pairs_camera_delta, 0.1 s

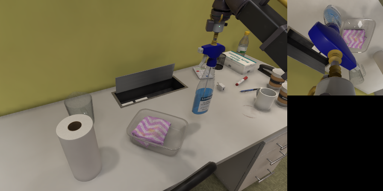R 271 -197 728, 0 80 61, -13 60 -79, 0. Camera 716, 0 -81 -59

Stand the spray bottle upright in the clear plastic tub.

position x=-31 y=+15 z=-23 rotation rx=+0.0 ry=-8.6 rz=-6.0
